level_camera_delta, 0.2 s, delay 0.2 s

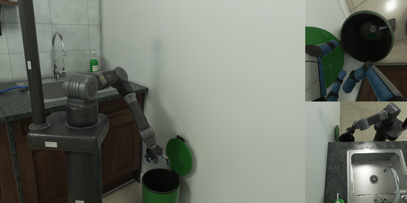R 79 834 1243, 32 91 25, -87 18 45, 117, tips 0 -67 146, -21 0 94, 0 66 146, -51 0 147. Camera 1320, 2 33 94, 100 -5 0

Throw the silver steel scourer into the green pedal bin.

R473420485500500500501i501500501m500500500r501500500
